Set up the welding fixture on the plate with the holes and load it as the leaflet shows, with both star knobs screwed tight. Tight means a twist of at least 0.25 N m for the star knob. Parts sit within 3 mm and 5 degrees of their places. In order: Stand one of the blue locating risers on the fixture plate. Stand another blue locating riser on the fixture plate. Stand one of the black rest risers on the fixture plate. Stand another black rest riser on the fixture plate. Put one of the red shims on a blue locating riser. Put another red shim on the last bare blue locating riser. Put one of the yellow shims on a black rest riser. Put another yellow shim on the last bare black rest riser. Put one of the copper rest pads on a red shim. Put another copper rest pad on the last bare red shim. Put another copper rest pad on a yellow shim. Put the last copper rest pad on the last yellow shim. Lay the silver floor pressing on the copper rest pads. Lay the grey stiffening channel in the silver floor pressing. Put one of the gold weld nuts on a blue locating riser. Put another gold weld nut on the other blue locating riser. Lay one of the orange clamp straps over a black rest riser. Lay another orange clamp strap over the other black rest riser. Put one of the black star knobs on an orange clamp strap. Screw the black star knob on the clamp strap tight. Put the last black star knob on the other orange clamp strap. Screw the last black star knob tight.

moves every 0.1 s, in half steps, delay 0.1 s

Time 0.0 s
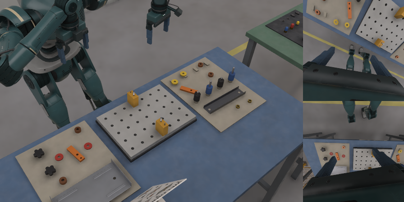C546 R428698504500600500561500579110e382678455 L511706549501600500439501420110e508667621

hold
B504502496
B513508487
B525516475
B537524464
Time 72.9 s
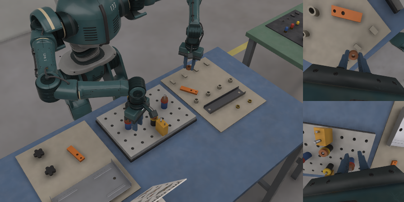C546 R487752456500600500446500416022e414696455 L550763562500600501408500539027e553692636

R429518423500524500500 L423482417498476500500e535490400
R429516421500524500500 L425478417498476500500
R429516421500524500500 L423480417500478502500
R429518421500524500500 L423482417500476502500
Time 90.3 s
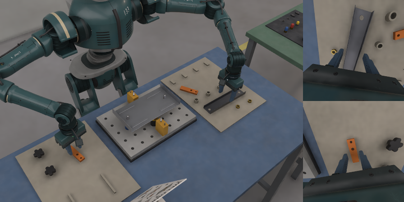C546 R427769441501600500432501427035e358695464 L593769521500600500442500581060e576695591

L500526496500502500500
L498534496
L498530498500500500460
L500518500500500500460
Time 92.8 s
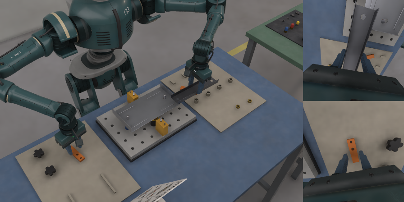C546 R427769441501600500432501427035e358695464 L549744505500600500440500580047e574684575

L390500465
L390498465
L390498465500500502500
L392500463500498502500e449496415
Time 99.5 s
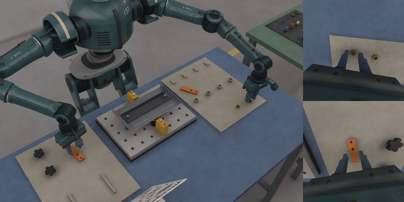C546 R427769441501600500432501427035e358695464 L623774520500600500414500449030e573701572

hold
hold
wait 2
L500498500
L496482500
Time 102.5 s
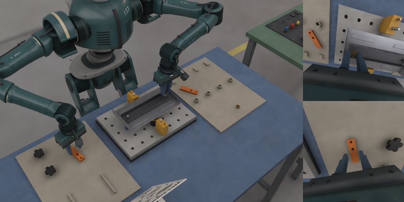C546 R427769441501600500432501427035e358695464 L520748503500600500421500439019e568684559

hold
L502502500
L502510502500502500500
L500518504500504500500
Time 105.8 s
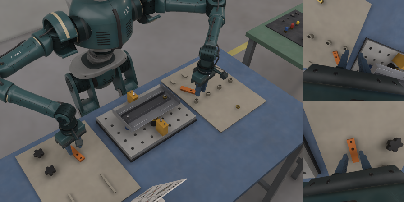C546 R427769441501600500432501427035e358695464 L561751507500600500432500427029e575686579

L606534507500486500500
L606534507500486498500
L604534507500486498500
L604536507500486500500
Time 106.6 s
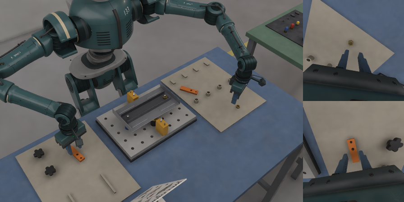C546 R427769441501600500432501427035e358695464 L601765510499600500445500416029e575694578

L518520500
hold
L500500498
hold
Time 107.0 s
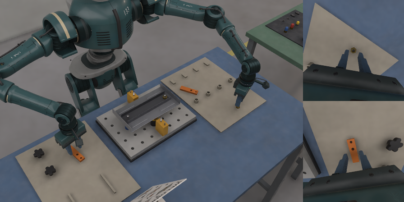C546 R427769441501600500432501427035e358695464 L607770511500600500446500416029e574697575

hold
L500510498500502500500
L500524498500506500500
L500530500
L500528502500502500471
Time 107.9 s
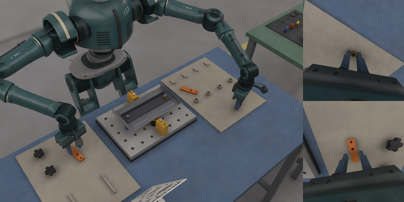C546 R427769441501600500432501427035e358695464 L607776510500600500444500417019e573700573

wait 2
L496486500
L492466498
L466446490498502500500
L432436479
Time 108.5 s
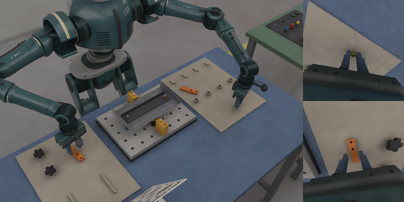C546 R427769441501600500432501427035e358695464 L606771510500600500444500417019e574699575

L408440471500504500500e504462512
L398450469502506500500e500468498
L394458469502508502500e498476490
L392460469500508502500e498482482
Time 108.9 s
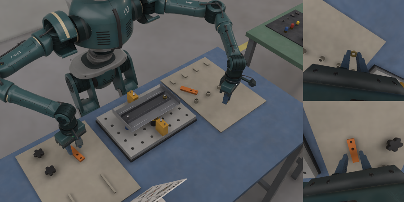C546 R427769441501600500432501427035e358694464 L587760504501600500441500420019e575692577

Re498500500 L392460469500510502500e494480476
L392460469500510502500e490478466
L394462469500510502500
L394462469500510500500
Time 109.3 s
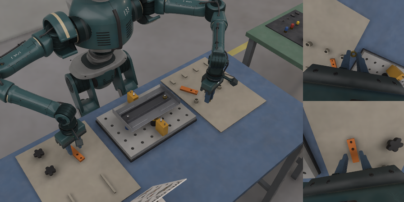C546 R427770442501600500432501427035e358695464 L565752498500600500436500424019e573688572

L392460467500510500500
L390466469500508502500
L390476469500508502500
L388490469500510502500e467490434
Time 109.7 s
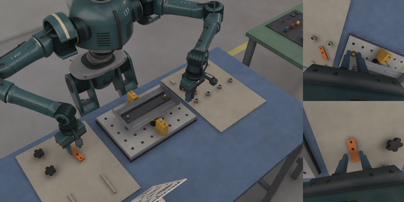C546 R427769441501600500432501427035e357695464 L542745491500600500431500428019e570684562

L386498467500510500500e459492428
L386502467500510500500e453494428
L386502467500508502500e449500431
L386498467500508502500e443502431
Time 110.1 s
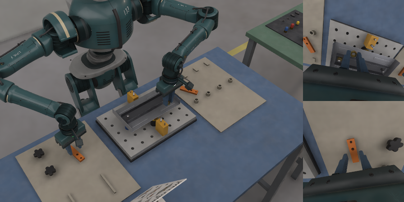C546 R427769441500600500432501427035e358694463 L519744484500600500426500433019e561683548

L386500469500508502500e435500431
L386502469500508500500
L390504469498506500500
L394508469498504500500
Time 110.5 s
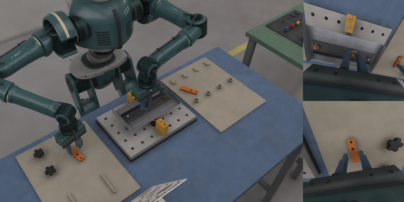C546 R427769441501600500432501427035e358694464 L496744477500600501422501437019e548683533

L418516477
L448520485500502502500
R500500500 L478514494
hold
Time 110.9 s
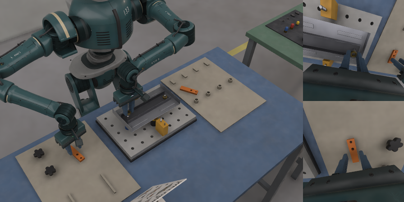C546 R427769441501600500432501427035e358694464 L481748473500600500421500438019e535685524

L500502500
hold
hold
hold
R500514500498500502500 L502508500
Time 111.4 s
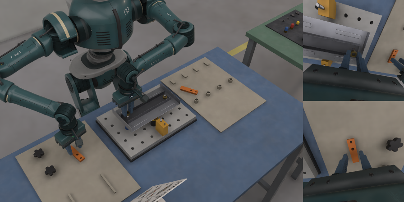C546 R427769441501600500432501427035e358694464 L481748473500600500421500439019e535686524

R498528500 L504518500
R500534500 L502526498500502500500
R500530500500502500465 L500526498
R500520500 L500526500
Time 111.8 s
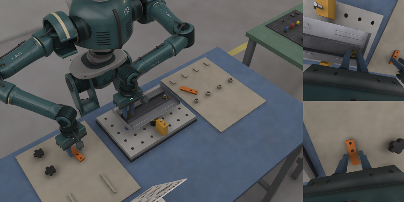C546 R426774441500600500432499427035e359696463 L481751472499600500421499439019e535688524

R498510500500500500500 L502522500
L500514500
hold
hold
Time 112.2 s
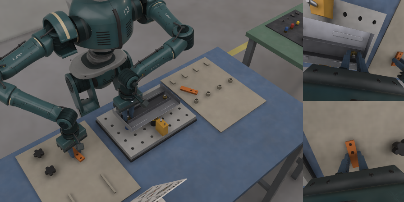C546 R427776441500600500431500427024e359696462 L481755473500600500421500439019e534690524

L500500500
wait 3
L500500498500500500514
L500500498500500500508
hold
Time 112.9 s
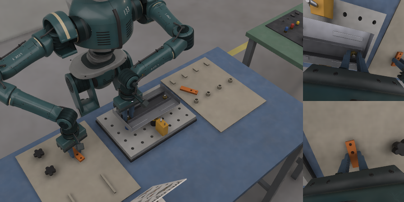C546 R427776441500600500431500427023e359696462 L481755472500600500421500439024e535690524

hold
R500496500 L500494500
R502478502500498500500 L500478500
R512454510500490500500 L512464510500498500500
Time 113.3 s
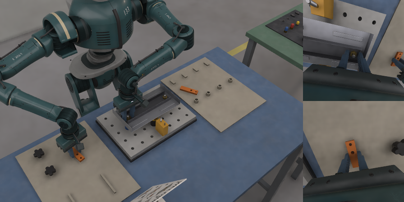C546 R426776442500600500431500427023e359696463 L481755472500600500421500439027e535690524

R532432530500470500500 L538456532500496500500
R546426546500450500500 L561460553500492500505
R549436551500432500500 L575476565500488500500e577474557
R546450546500424500500 L581490571500484498500e579480567
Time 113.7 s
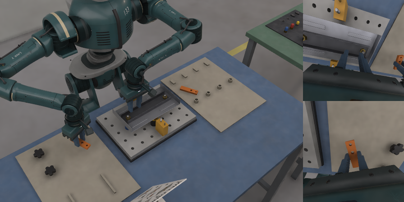C546 R433762448500600499452499412023e360695462 L490746480499600499423499436032e543686529

R544460544500422500500 L585498575502482498500
R544462544500422500500 L585498575502482500500
R544462544500422500500 L585498575502482500500
R544464544502422500500e548488472 L585498573502482500505
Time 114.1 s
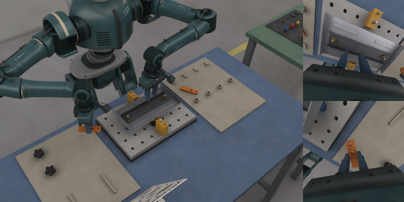C546 R442754458500600499507499400023e366694457 L507745496500600499432499427032e559683544

R544466546500422500500e550486473 L585498573502482498500
R546470548500422500500 L585500575502480498500
R546474548500422500500 L585504575500480498500e541498610
R548480548500422500500 L583514573500482500500e531504610
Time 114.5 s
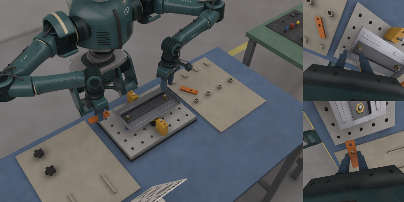C546 R450748466500600499553499415023e376692452 L522745509500600500441500419037e571683565

R547482550500422500500 L577532569502482500500
R547486552500422500500 L573552565502482500503
R549492551500422500500 L569564561502482498500
R549496551502422500500 L565570559502484498495
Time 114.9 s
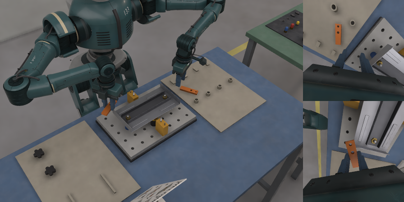C546 R461744478500600499593499464023e391691447 L540753525500600500453500411040e576686587

R549496553502422500500 L559572553500488498500
R549498553500422500500 L550568545500492498500
R551498555500422500500e588494501 L532552528500496500505
R555500559500424500500 L516534514
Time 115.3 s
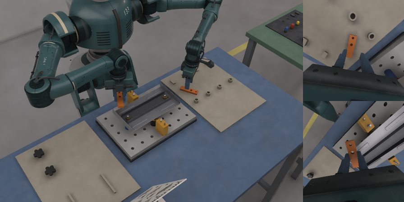C546 R472744489500600499598500520023e409692445 L551767536500600500461500408040e576692602

R561504565500432500500 L506516504
R559510565500448498500
R546516548502470498500
R526516526
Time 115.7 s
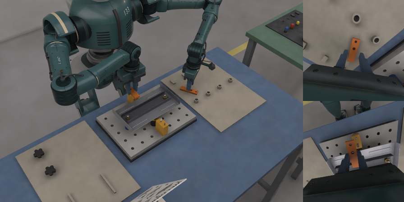C546 R482745500500600499582501557023e429692448 L552770537500600500461500408035e575694604

R510510508500498500500
hold
hold
R500508500 L498514502e500500494
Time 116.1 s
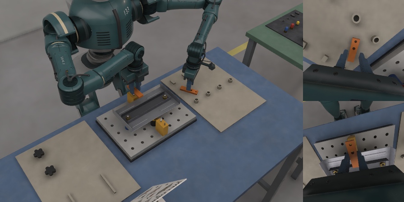C546 R486747503500600500579500562023e434694449 L552770536500600500461500408035e575694604

R500520502500502500500 L498528502e500504492
R500528502 L498532502e500508492
R500528500 L500528502500502500465e500508492
R500528500 L500518502
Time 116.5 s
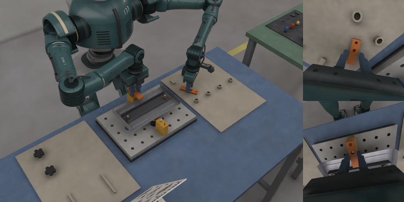C546 R486751504500600500579500561023e434695450 L551775537500600500461500408034e575695603

R500522500
R500514500 L500502498
R500504500
hold
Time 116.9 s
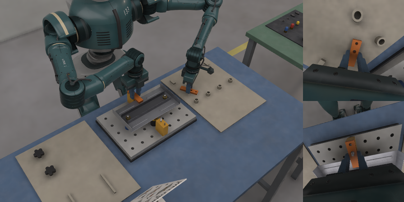C546 R486755504500600500579500561023e434698450 L551776537500600500460500408023e576695602

hold
R500500500500500500515 L500502500
R500500500500500500511
hold
hold
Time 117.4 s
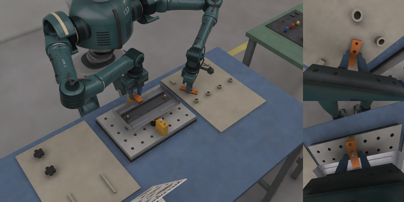C546 R486755504500600500579500561034e434698450 L551776537500600500460500408023e576695602

R500490500 L500492498
R500472498 L498472496
R486454484500502500500 L490446484498502500500
R464448458500506500504 L478424464500506500500
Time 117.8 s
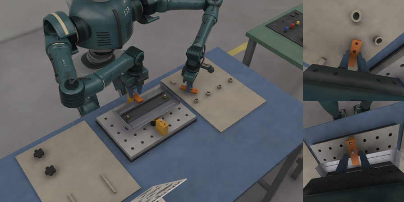C546 R486751503500600500579500561034e434697450 L551773536500600500460500408023e576695602

R443458431500514500505 L465414442500512500500
R431478419500520500500 L459416430500518500500
R423494417500524502503 L455426426500522500500e497466412
R419500417500528502500 L451434421500522500500e491468404
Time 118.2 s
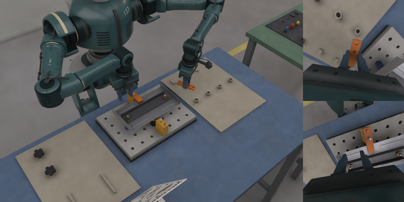C546 R476744491500600500584500554039e417692445 L545758526500600500453500412023e576690593

R415502419500530500504 L449444415500522500500e485472402
R413506423498530500500 L445456409500524502500e475478396
R413510427498530502503 L443468405498524502500e467482396
R411514431500532502500 L443480403498522500500
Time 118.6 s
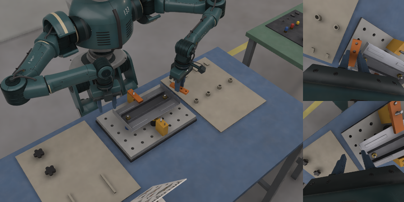C546 R456745473500600500595500533049e388692447 L534745506500600501437500422023e573684572

R409520433500532500503 L441490403498522500500
R405524437500530500500 L439496403498522500500
R403528441500530502500 L441502403498520500500
R403528445498530502500 L445506405498516500500
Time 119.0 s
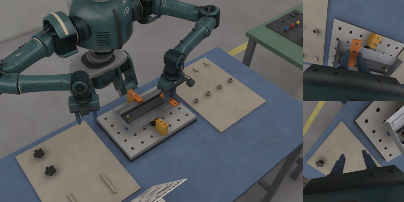C546 R437749460500600500599500511052e364692458 L522743486500600500426500433023e564683551

R403528449498530502500 L455514424498510502500e445508435
R400530451500532500500 L471520450498506500500
R398530455500530500500 L486518474
R396530457500528502500e453490564 L496510490500500500500
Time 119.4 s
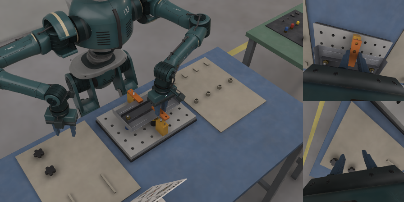C546 R416756449500600500599500488052e348690473 L514746472500600500421500439023e552685537

R398530459500522502500e461496556
R402534461500518500500
R422534467498510500500
R448534479
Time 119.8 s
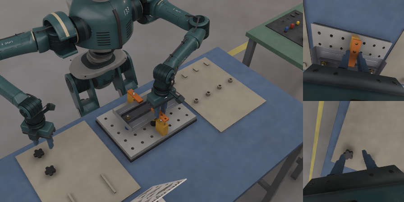C546 R396762440500600501596500473052e340689485 L513747471500600500421500438023e551686535

R474524490500502502500
hold
hold
hold
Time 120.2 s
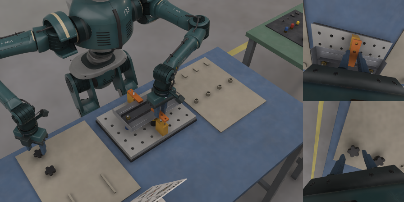C546 R391766438499600501596501472052e339688487 L514747471500600500421500438023e551686535

hold
R502516502498500498500 L500508502500500498500
R504532502498502498500 L500518504
R502538502 L498528504
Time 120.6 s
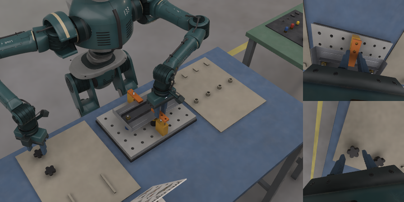C546 R391768439500600500596500472052e339688487 L514748472501600500421500438023e551686535

R500532502500500500460 L500530500
R500520502500500500460 L500528500
R500510500500500500460 L500522500
R500502500500500500460 L500512500
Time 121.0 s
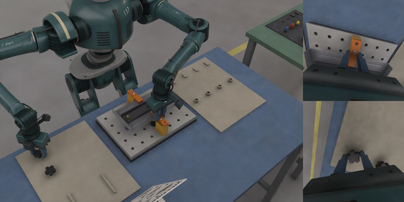C546 R391774439500600500596500471040e340688485 L514754472501600500421500438023e551689535

R500502500
hold
hold
L500502500500500500514
L500502500500500500511
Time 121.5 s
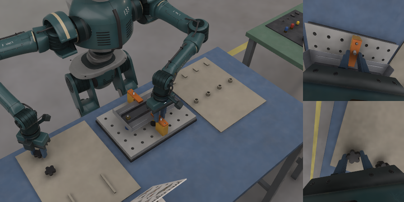C546 R391774439500600500596500471039e340688485 L514755472501600500421500438023e551690535

hold
hold
R500492500 L500490500
R502472500 L500474500
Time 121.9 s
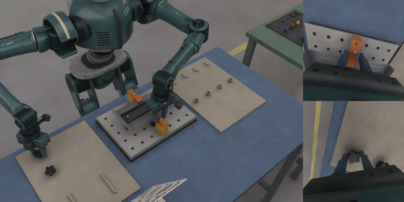C546 R391774439500600500596500471039e340688485 L514755472501600500421500438034e551690535

R520452508500494500500 L512458510
R550438523498486500500 L534448528500500498505e532464534
R578438535500472500500 L556452549500500500506e547466552
R594448541500454500500 L569466561e555476567
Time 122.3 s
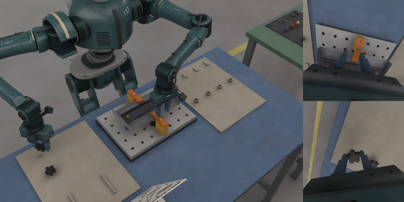C546 R398764442500600499598500478039e340688486 L518746476501600499421501438040e554686538

R600460543502440500500 L577480567500500500504
R600466545502430500500 L579484569
R602466545502424500500 L579484571502500500504
R602466547500422498500 L579482571
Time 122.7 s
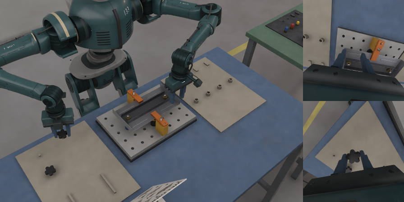C546 R416756450500600500599500516039e346690476 L531742488501600499421500438044e566683554

R600466549500422498500e573506429 L579482571e533490586
R597466553500422500500e583500429 L579484569e529490592
R595466555500422500500 L577484571e523496590
R593470559502422500500 L579484571e517500588
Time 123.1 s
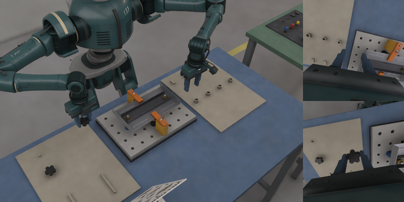C546 R436749460500600499575500566039e361692461 L547739503500600500421500438048e573681573

R591472563502422500500 L577486569500500500505e511500586
R589478569500424500500 L575494567
R587484575500424498500 L561502555
R583488579502422498500 L540510536502500498497
